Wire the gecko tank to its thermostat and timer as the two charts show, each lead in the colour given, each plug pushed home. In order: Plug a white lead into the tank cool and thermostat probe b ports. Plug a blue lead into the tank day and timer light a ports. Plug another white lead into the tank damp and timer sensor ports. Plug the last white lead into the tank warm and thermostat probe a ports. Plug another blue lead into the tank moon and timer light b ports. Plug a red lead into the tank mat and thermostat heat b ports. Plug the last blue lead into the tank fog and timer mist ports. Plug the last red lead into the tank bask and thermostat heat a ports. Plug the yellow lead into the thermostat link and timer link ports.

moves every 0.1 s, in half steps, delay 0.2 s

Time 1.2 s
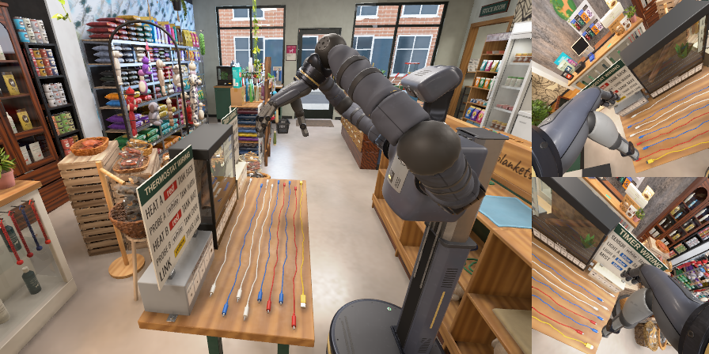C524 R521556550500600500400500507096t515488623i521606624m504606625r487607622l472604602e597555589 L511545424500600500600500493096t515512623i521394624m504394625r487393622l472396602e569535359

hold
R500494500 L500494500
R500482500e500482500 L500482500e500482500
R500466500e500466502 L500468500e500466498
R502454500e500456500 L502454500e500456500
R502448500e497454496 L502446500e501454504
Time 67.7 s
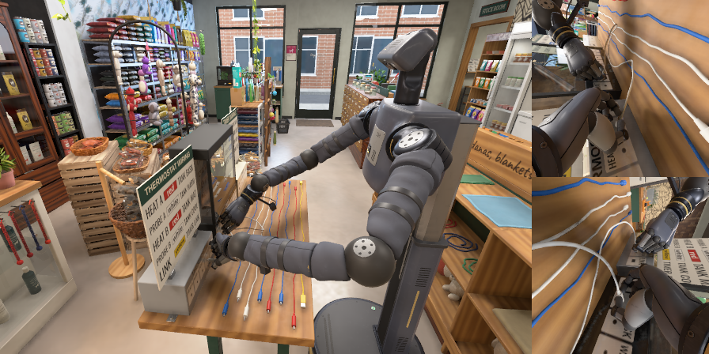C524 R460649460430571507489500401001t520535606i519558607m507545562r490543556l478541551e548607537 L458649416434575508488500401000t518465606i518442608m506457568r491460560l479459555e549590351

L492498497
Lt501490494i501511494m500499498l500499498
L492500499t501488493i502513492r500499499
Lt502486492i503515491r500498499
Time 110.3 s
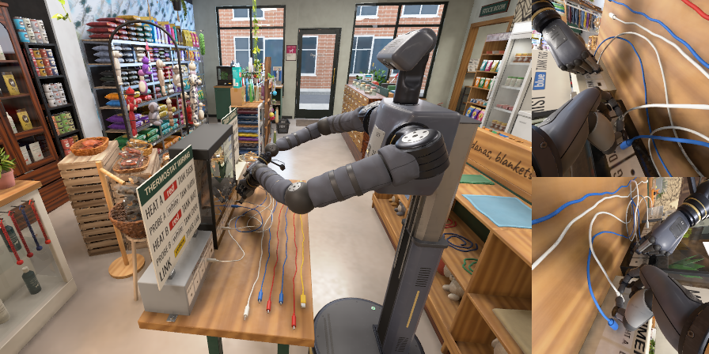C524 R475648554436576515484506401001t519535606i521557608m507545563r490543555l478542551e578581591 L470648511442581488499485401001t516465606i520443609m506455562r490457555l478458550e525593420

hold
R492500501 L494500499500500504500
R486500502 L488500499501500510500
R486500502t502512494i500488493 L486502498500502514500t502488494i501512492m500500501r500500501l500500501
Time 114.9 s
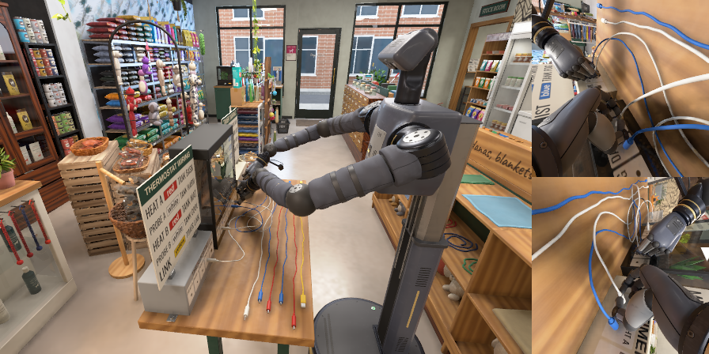C524 R473649555435575511489505401001t518535606i518558608m507544564r490541557l479541552e576584590 L468649511432574497488485402000t518465606i519442608m507456564r490459558l479460552e525593418

Rr499501499
Ri504480486 L487502495
R488500503 L485500496
R486500504 L483500496
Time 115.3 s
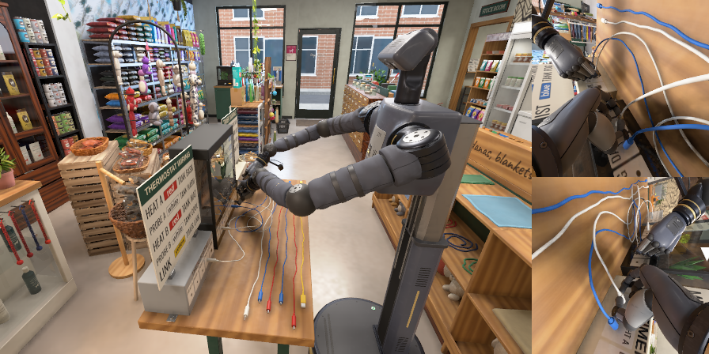C524 R473649555435575511489505401001t519535606i519558608m507545563r490542556l478542551e576584590 L468649511432574497488485402001t518465606i519442608m507455563r490458556l478458551e525593418

R483500506 L479502494
R479500506 L473502495
R475500507 L469504495
R471502509500502504500 L469504493498500504500
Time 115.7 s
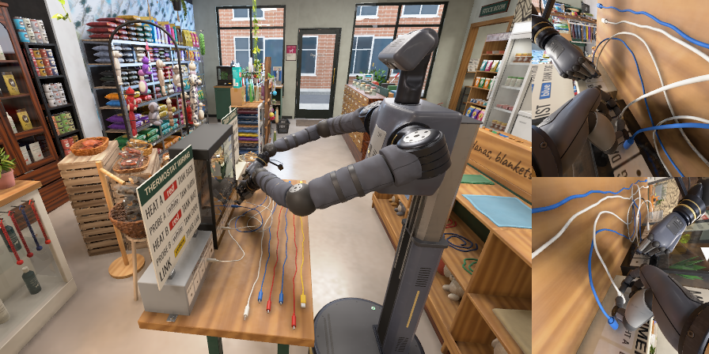C524 R473649555435575511489505401001t519535606i519558608m507545563r490543556l478542551e576584589 L468649511433574497488485402001t519465606i519442608m507455563r490457556l478458551e525593418

R473500509501502510500 L471502493499500508500t500481489
R481500508503502512500 L475502495501500510500
R483500508
Lt500482490i504521485
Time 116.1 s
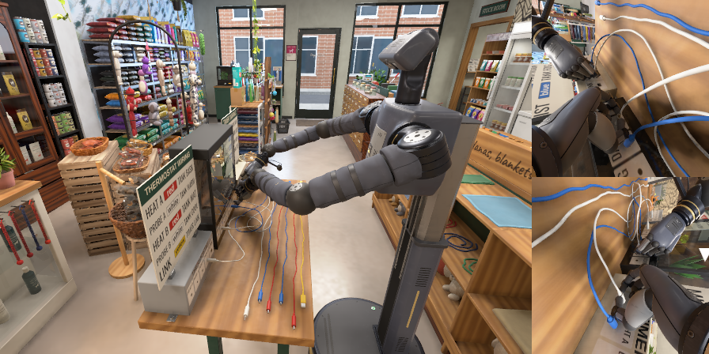C524 R471649555433573511489505401001t520536606i519558608m507545563r490543556l478542551e576585589 L466649511431572497488484402000t520463604i519442608m507455563r490457556l478458551e525593418

L479502494500498502500
hold
hold
R490500503t500516492i503484490 L490500497t500486493i503517489
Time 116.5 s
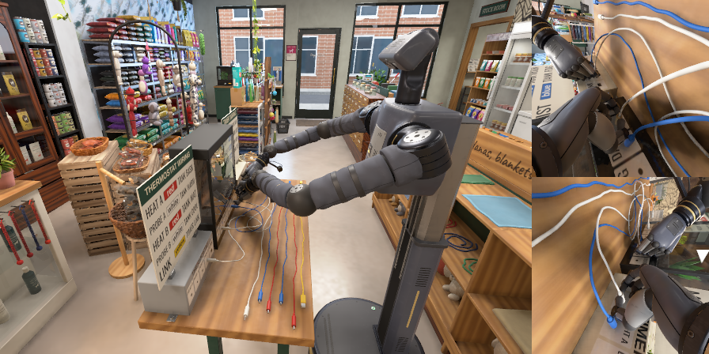C524 R471649555431572512489506401001t520536606i519558608m507545563r490543556l478542551e576586589 L466649511429570498488484402000t520463604i519442608m507455563r490457556l478458551e525594418

R498498500500500500500t500505497i501494497 L498500498500500500500t500495498i501506497
R500498500500500498500t500499500i500501500 L500500498t500501500i500499500
R500494500t500498500i500502500 L500496498t500502500i500498500e496494496
R506486499t500496501i500504500 L506488497t500504501i499497500e493490493
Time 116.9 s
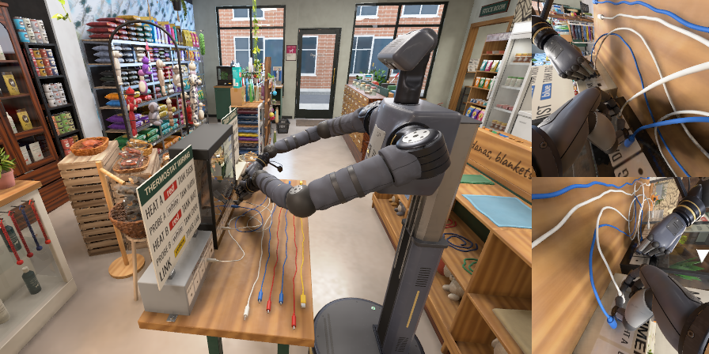C524 R472649555431572512489506401001t519535606i518558608m507545563r490543556l478542551e577585589 L466649511428570498488484402000t520463605i519442608m507455563r490457556l478458551e525594417

R516478496500500498500 L516478496500500498500t500503500i500497500
R536468496499500494500t500498500i500503500m500499503r500499502l500499501 L536466494499498492500
R552462494499504490500t499499500i499502500m500500506r500498506l501497503e531452529 L551458484499494488500i500498500m500501502r500501502l500501501
R552468500499516490500m500500506r500499504l501498505 L547468452501484490500t499501501m500502506r500501504l500502504
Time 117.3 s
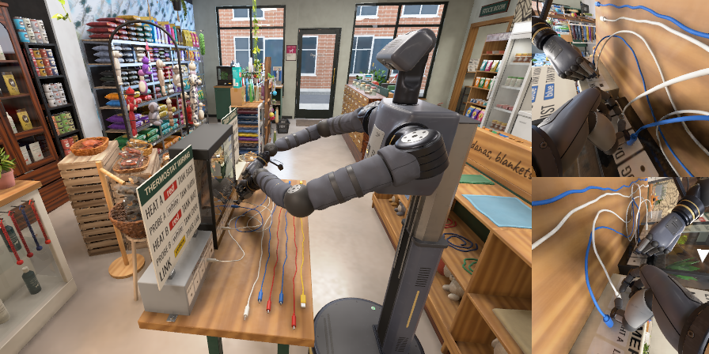C524 R473646554432572512489506401006t520532606i519561608m507545563r490543556l478542551e578583591 L467647510429570498488484402005t520467605i518439608m507455563r490457556l478458551e524593415

R545482505499526492500t498500500m499500506r500499503 L535484422503472492500m500502507l501503504
R535494506497532494500m499499505r500499505l500500502 L521496403503466494500t498501501i499500499m500501507r500501506l501501505
R527498507498534496500t499500500m500499504l500500502 L511500398504464496500t499501501m500500506
R523500507498536498500m500500502r500500504 L509502398504462498500r500500503l500500503
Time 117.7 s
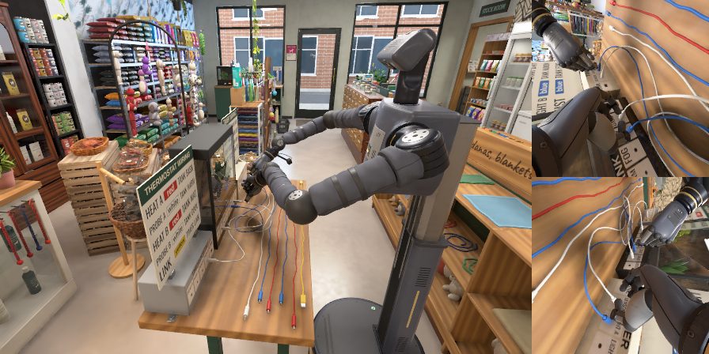C524 R484640555439577519478506403008t519531606i518563608m507544570r490541560l479539555e586573597 L477640501435575490498486401006t519468606i518437608m507457568r490458559l478460554e524594404

R521502508498536498500m500500502l501500502 L509502400502462498500r500500502l500501502
R519502512498536500500r500500501 L507502401502464500500r500500502l500500502
R517502512498536500500l500500502 L507504399502464500500m500500501e529506434
R515502510498536500500r500500501l500500502 L505506399502464502500e529504438
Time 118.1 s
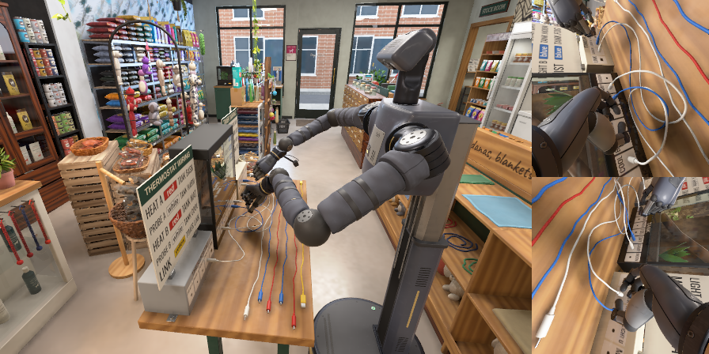C524 R490640557447578533454505412007t518531606i518563608m506543573r490540565l478539557e590572598 L480640478442577476525489404007t518469606i518437608m507457573r490459564l478461558e530598388

R515502510500534502500 L503504399502464502500r500501501e531504440
R515502510500534502500 L503504399502464502500e532502444
R515502510498536502500 L503504401502462502500e532498446
R515504510498536502500 L505506401502464502500
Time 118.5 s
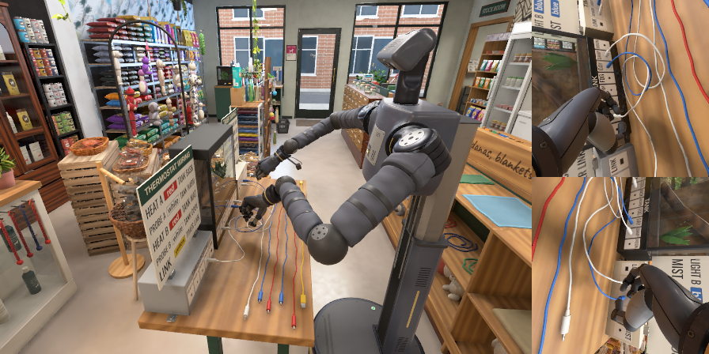C524 R495641561458578546429504429007t518531606i518563608m506543574r490540566l478539560e594577598 L481641452451578461553492416007t518469607i518437608m507457574r490460566l478461559e538599371

R515504512500536500500 L505506401502464502500
R515504510500534500500 L503506399502464502500
R515506510500534502500 L503506399500464502500
R517508510500534502500 L503508401500464504500
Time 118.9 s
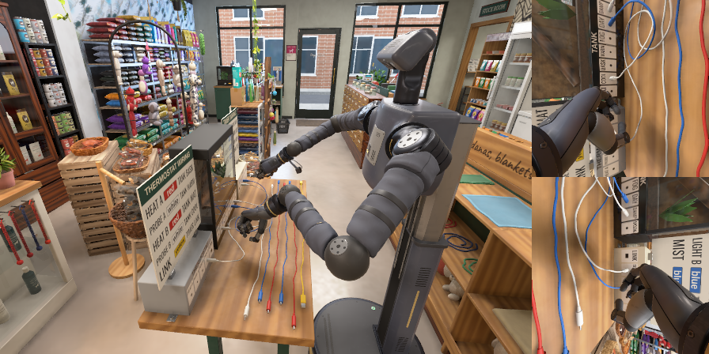C524 R498641563470578554414503448007t518531606i518563608m506543574r490540566l478539560e594580597 L483642432460578452572494431007t518469607i518437608m507457574r490460566l478461559e544599362

R517508510500534500500 L503510403500464504500e530482460
R515512512502536500500 L503512401500464502500
R513514513502536500500 L503514399500466502500
R515518512500534500500 L503518401500466502500
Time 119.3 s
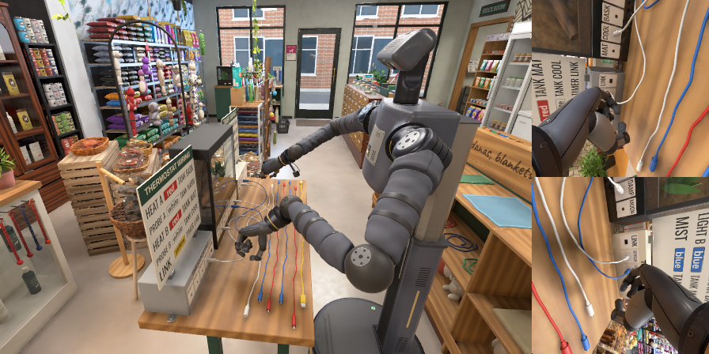C524 R503643566486578561403501476007t518531606i518563608m506543574r490540566l478539560e591586594 L484644407475578443590497457007t518469607i518437608m507457574r490460566l478461559e554595350

R516520514500534502500e485520488 L503522405500468504500
R514526515500530502500 L503526421500472504500
R512530513502522500500 L501528439500480502500
R507528509502514500500 L500526464500488500500
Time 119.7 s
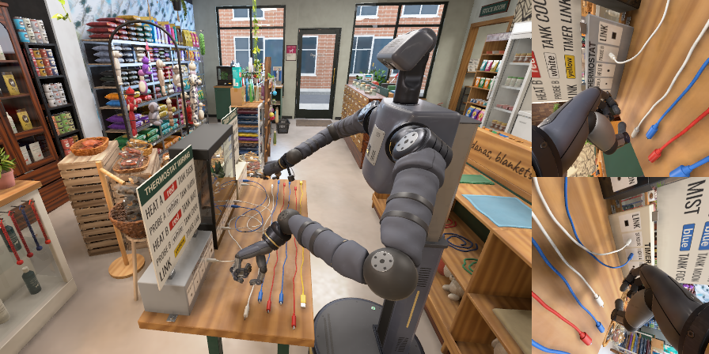C524 R506647569500578562400501499007t518531606i518563608m506543574r490540566l478539560e589589592 L485648387487578439597499478007t518469607i518437608m507457574r490460566l478461559e559593345

R503522506500506500500 L500520482
R502514504500502500500 L499510494498498500500
L500504498
hold
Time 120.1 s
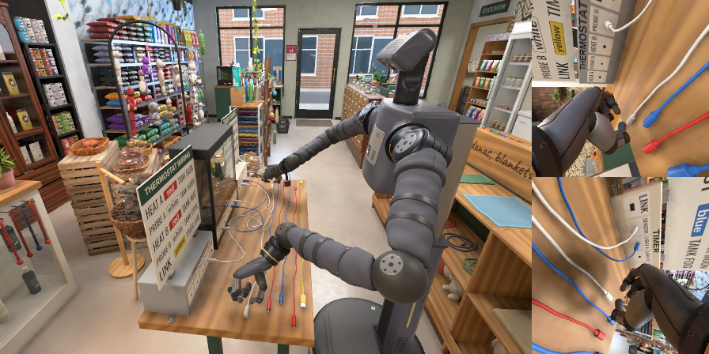C524 R508653571507578562401500511007t518531606i518563608m506543574r490540566l478539560e588593590 L486654378493578438599500488007t518469607i518437608m507457574r490460566l478461559e562593344

hold
L500500500
hold
R500500500
R500506500500498500500 L502506502502502500500
R500514500500494500500 L502514502
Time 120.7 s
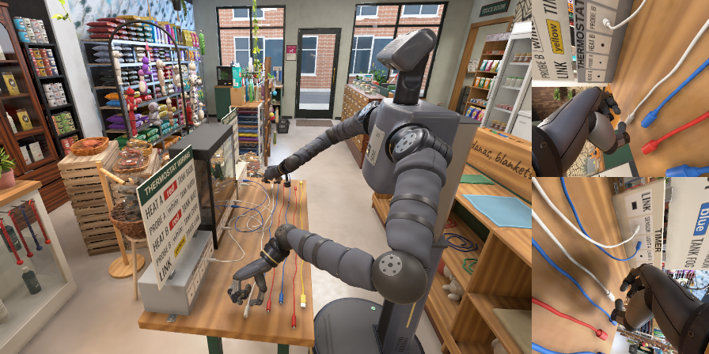C524 R508653571507578562401500511007t518531606i518563608m506543574r490540566l478539560e588593590 L485654378493578438599500489007t518469607i518437608m507457574r490460566l478461559e562593344

R502520500498492500500 L502518502500502500500
R502522500498494500500 L504518502500504500500
R500522500500496500500 L502516502
R500518498500496500500 L502516500
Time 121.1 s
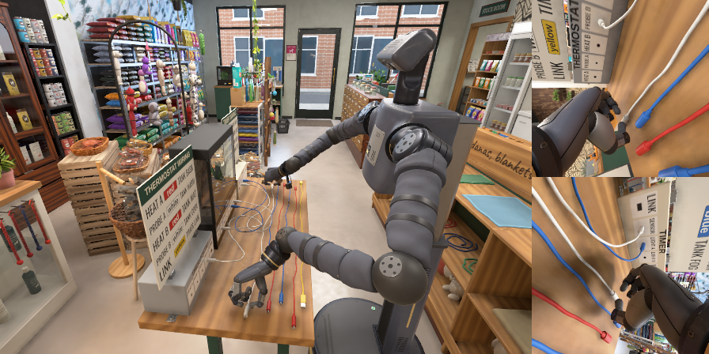C524 R508657571504578562400500507007t518531606i518563608m506543574r490540566l478539560e589594590 L486657378492579439599500487007t518469607i518437608m507457574r490460566l478461559e562594344

R500514498 L502512500e496498502
R500508500 L500508500
R502506500
hold
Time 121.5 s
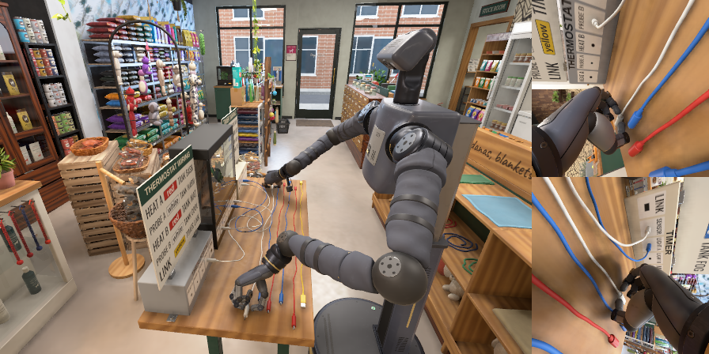C524 R508660571503578562400500505007t517531606i518563608m506543574r490540566l478539560e589595589 L486660378491579439599500486007t517469606i518437607m507457574r490460566l478461559e562594344

Li500500501
hold
Rt500504501i500496501 Lt500496501i500503501
Lt500495500i500505500
Rt500504500i500495500
Ri501495500 Li501505500
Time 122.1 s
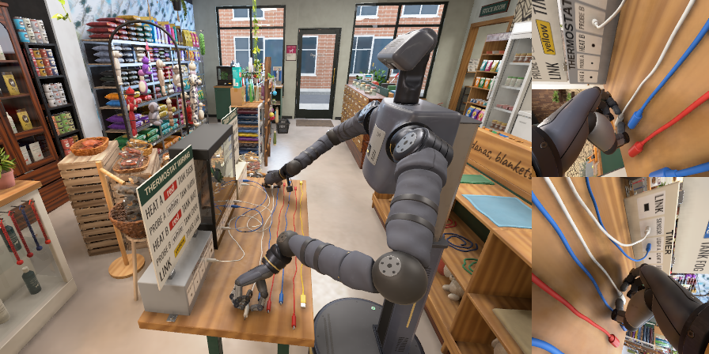C524 R508660571503578562400500505005t517533606i518563608m506543574r490540566l478539560e589595589 L486660378491579439599501486005t517467606i518438608m507457574r490460566l478461559e562594345

Ri501495500 Lt501502500i501505500
Ri501495500 Lt501500499i501503499
Rt501504497i501494497m500500499r500500499l501500499 Lt502491494i502510494m500500497r500500498l501500498
Rt502512492i502487492m500500497r500500497l501500497 Lt502483490i503515490r500500497
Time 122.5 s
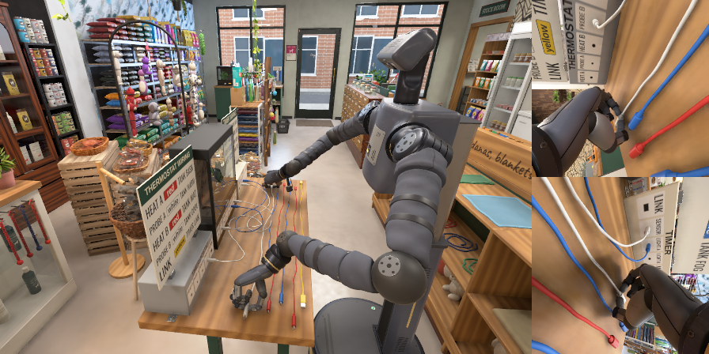C524 R508660571503578562400499505001t517535606i518559608m506543574r490540566l478539560e589595589 L486660378491579439599501486001t517466606i519442608m507457574r490460566l478461559e562594345

Rt503518488i504483488 Lt502482489i503516490m500500497l501500497
Rm500500497r500500497 Lt502480488i503518489m500500497r500500497
R502504500t503519488i504481488m500500497r500500497l501500498 L502504502m500500497r500500497l500500498
R502496498m500500497l501500498 L502496504m500500497l500500498
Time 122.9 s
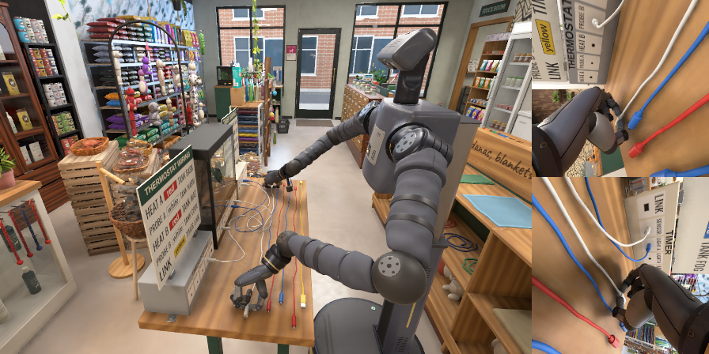C524 R508660571503578562400500505000t518536605i518558607m506543572r490540564l479539557e589595589 L486660378491579439599501486001t518465606i519442607m507457571r490460563l479460557e562594345

R502486496m500500497r500500497l500500498 L503486506t503481488i503518488m500500497r500500497l500500498
R499470488t502518489i504483489m500500497r500500497l500500498 L502470514t503482489i503517489m500500497l500499498
R497460474500498500500t501513492i502487492m500500497l500500498 L503458524500502500500t503487493i502513492m500500497r500499497l500499498
R492462451500488500500t501509495i502491495m500500497r500501497l500501498 L501462528500512500500t502491495i501509495m500500497r500499497l500499498
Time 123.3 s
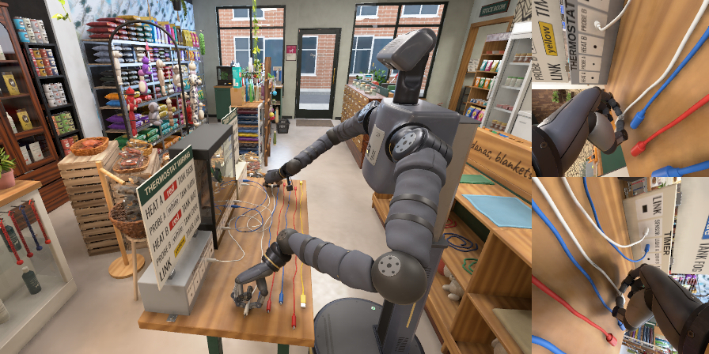C524 R508658570503578562400500505000t518536606i519558608m506543568r490540561l479539555e590594590 L486658379491579439599500486000t517464606i519442608m507457567r490460560l479460554e562594344

R488472431502478500500m500500497l500501498 L497472525498524500500m500500497l500499498
R485480423502470500500t501508496r500501498e477506489 L496482517498532500500m500499498r499499498
R483486421500466500500m500501498r500501498l500501499e477502491 L493488511500536500500l500499499
R484490425500464500500 L493490507500538500500m500498499r499498499
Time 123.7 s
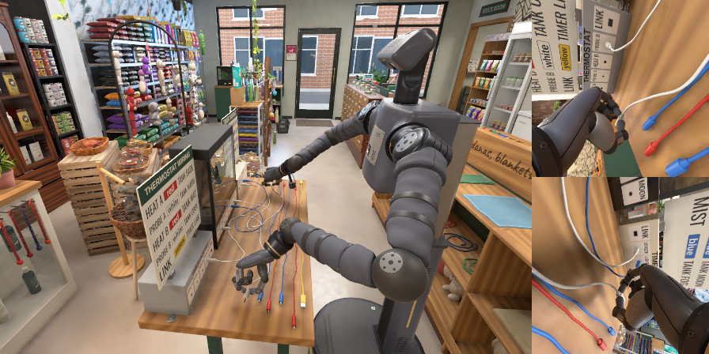C524 R506651558496578562400500493000t518536606i520558608m506543564r490541558l478540552e587595588 L486650385483578440596500473000t518465606i518442608m507457563r490459557l478459552e561592343

R484492425500462500500 L492492505500538502500
R484494427500464500500m500501500r500502499l500501499 L492494503500538502500t501488493i502511493
R484494429500464502500t501510495 L492494503500538500500t502486492i503513492r500499500
R482494430500462502500t501509496 L492494501500538500500t502484490i503515490
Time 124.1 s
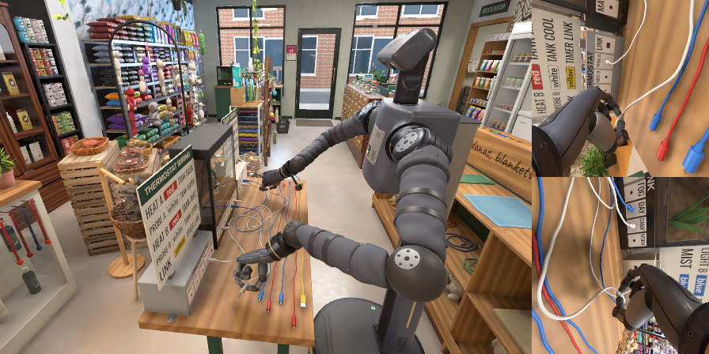C524 R501648539477578559407501463001t518535606i520558608m506544563r490542556l478541551e581596585 L483648387464578448583500444001t518465606i518442608m507455562r490458556l478458551e566584337

R482494430500462500500t501510495 L492494501500536500500t503482489i504517489
R482494430500464500500i501490494e470498487 L490494501500536502500t502480487i504518487
R480494430500464500500t502512494i501489493e468494487 L488494503500538502500
R476492430498464500500t502511494m500500499 L486494502500538500500t503479487i504519487
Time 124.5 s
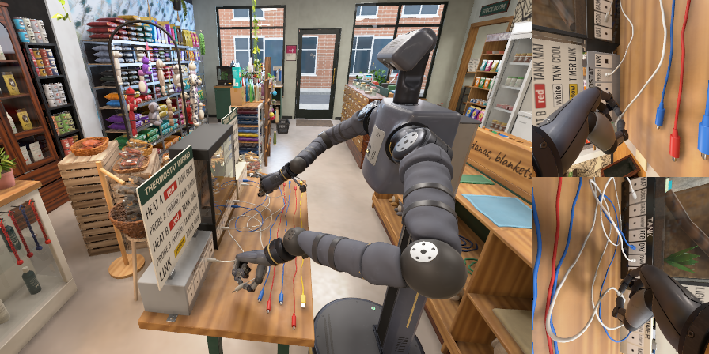C524 R497647525463577551419501441001t517536606i520558608m506545563r490543556l478542551e577597583 L481647388453577458566500425001t518465606i519442608m507455562r490457556l478458551e568579335

R474492432498464500500t502512494 L482492502500538500500
R473492435500464502500t502514492i502487491 L480492502502536500500
R473490437500466502500t502517490i503484490 L480492504502534500500
R479492452498474500500t503519488i503483488 L484492504500526500500
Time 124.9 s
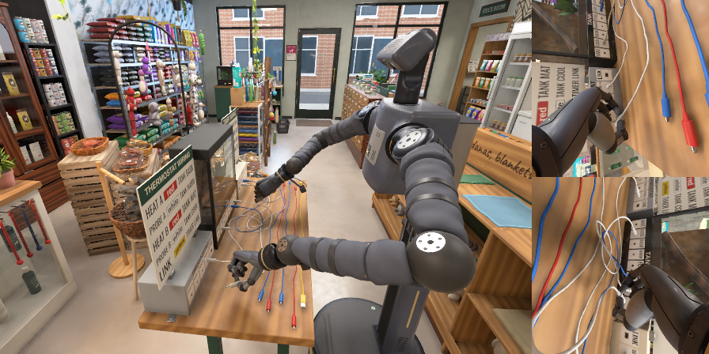C524 R490645507448577538442500419001t518535606i519558608m506545562r490543556l478542551e568596578 L477645389441577475539500408001t517464606i519442608m507455562r490457556l478458551e568572333

R485494472498484500500t503519488i502482487 L488494501500516500500t503481489i504518488
R490496481500490500500t503518488 L494498505500514500500t502484491i503515490r500499499
R490494483500490500500t503514492i503486491 L497498508502512500500t501489494i502511493m500500499l500500499e475466507
R490496481498490500500t502510495i502490494m500501499r499501499 L492496501500510500500t501490494i502510494
